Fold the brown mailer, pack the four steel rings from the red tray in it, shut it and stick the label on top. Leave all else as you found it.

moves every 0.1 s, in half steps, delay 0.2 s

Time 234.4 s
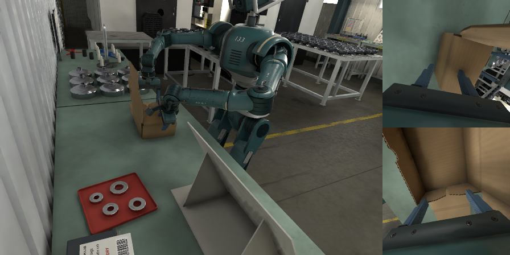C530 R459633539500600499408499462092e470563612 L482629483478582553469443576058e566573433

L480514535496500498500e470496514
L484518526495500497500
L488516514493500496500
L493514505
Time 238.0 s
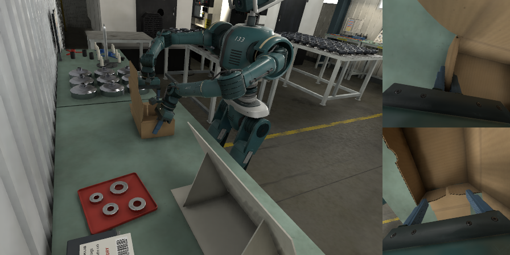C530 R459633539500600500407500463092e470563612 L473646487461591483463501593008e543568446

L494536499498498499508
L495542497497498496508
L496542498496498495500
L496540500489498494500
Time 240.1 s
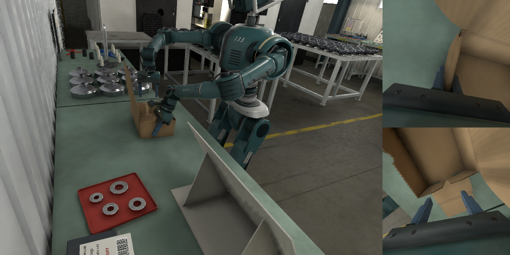C530 R458626547500600500400500490065e470561619 L473648487462591485461499592011e543569447

R476506568501576498460e519498559
R473514565501574498460
R469518560500574500460
R467522559500574500466
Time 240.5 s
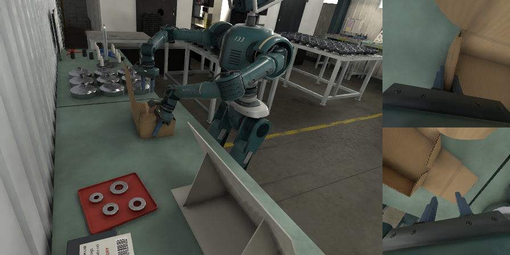C530 R454626562500600500411500545039e473559632 L473648487462591484461500592011e543569447

R467524559500574500500
R467530555500562500500
R465536549500548500500
R471546539500526500500
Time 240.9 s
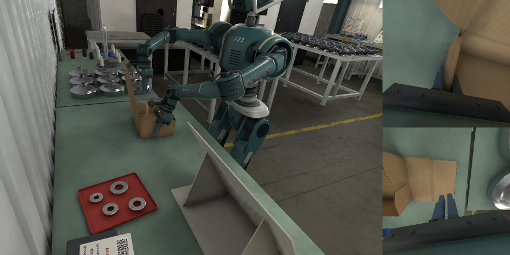C530 R448630575500600500447500585003e478560641 L473648487462591484461500592011e543569447

R474554529500510500500
R478562516e497516492
R484566505e496518487
R491554500e496518487
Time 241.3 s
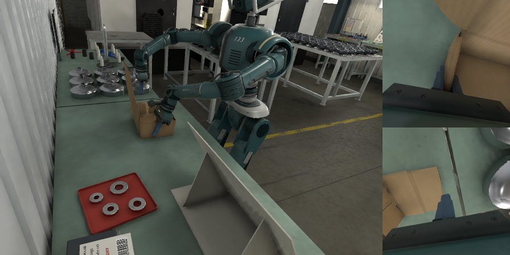C530 R442638582500600500462500592000e480564645 L473648487462591484461500592011e543569447

R498542499e497514489
R498532499
R498526499
R498516499
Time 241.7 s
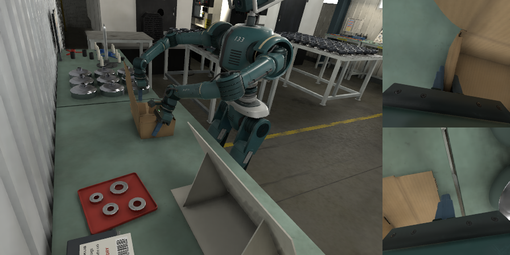C530 R441651583500600500462500592000e479567642 L473648487462591484461500592011e543569447

hold
hold
R506506497500502500500 L502518496499500502508
R510504494500504500500
R514504487
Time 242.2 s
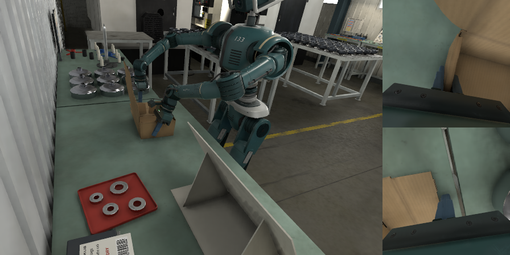C530 R440653583500600500462500592000e479568641 L473648487462591484461500592011e543569447

R511504483
R507504486
R505502491497500496500
R505488491486500493500
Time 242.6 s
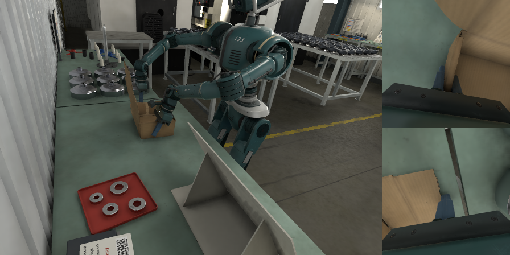C530 R442653582499600500463500593000e478568641 L473648487462591484461499592010e543569446

R504472488472500488500
R504462484464500488500
R507462479462500487500
R509466471463498485500
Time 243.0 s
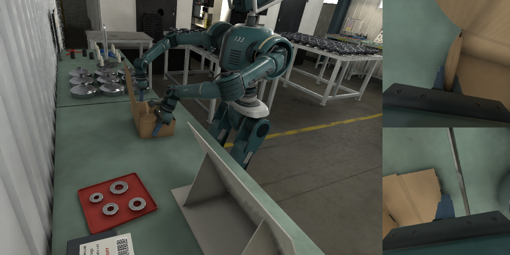C530 R443650581504600491464510593000e480568644 L473648487462591485461499592010e543569446

R511474465463498485500
R516482456464498486500
R520492449466498487500 L499518502
R518504448472498490500
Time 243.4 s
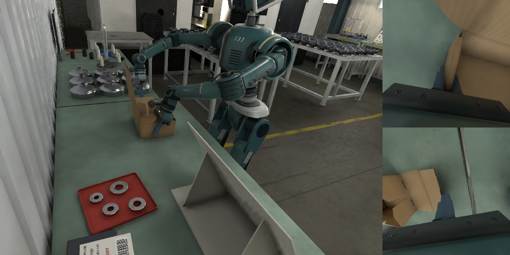C530 R444643578513593466466537587000e484568650 L473648486462591484461499592010e544569446

R513512457480500492500
R510526467488500496500
R507532474
R510520472e489504483
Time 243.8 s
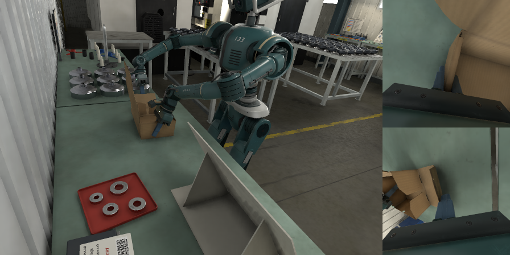C530 R448643569520583448470556577000e484572649 L473648486462591485461499592010e544569446

R514502469502498496510
R516484465500498496508
R518470462499498497519
R511462470
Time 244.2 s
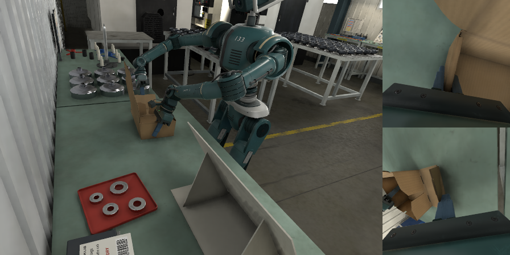C530 R448643567519583447470556577001e484571649 L473648486462591485461499592011e544569446

R511464470500500500525
R512470464
R515478458498498499521
R516486456
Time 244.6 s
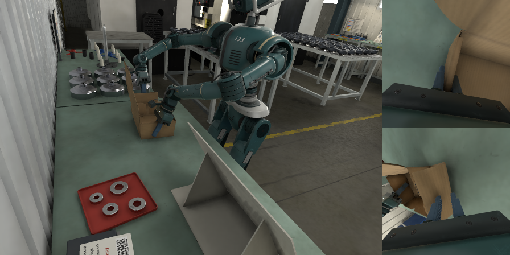C530 R451636560520582447470557577023e482569647 L473648486462591485461499592011e544569446

R514492460501500498515
R513490462
R512486464
R513488462
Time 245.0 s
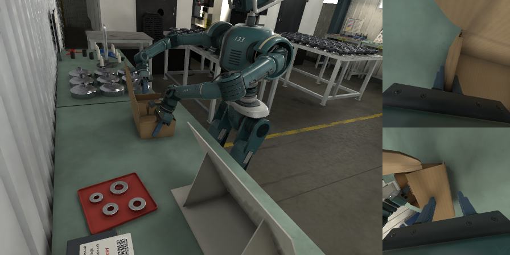C530 R454631551521582447470557576057e480569644 L473648486461591485461499592010e544569446

R515496458500500500496e486496475
R515506458502500501500e484496469
R511514463504500502500
R508518472505500503500
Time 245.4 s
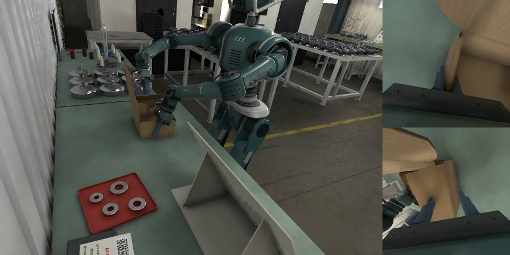C530 R457629544521582447470557576058e478569639 L473648486461591485461499592010e544569446

R504518484508500502500
R500512491
R499506497
R497504501
